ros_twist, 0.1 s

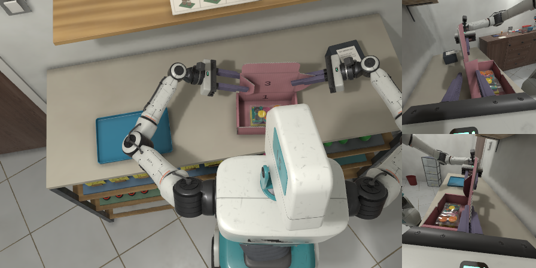R 531 -114 994, -1 94 -34, 100 1 -1, 2. L 527 70 994, 1 -94 -34, -100 -1 0, 41. Base. Camera -185 132 2240, 38 7 -92, 2 -100 -7

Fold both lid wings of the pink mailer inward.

right_twist: {linear: {x: 0.000, y: 0.000, z: 0.000}, angular: {x: 0.00, y: 0.00, z: 0.00}}
right_gripper: {position: 0.000}
left_twist: {linear: {x: -0.011, y: -0.028, z: -0.001}, angular: {x: 0.01, y: -0.03, z: -0.02}}
left_gripper: {position: 0.009}
cmd_vel: {linear: {x: 0.000, y: 0.000}, angular: {z: 0.00}}
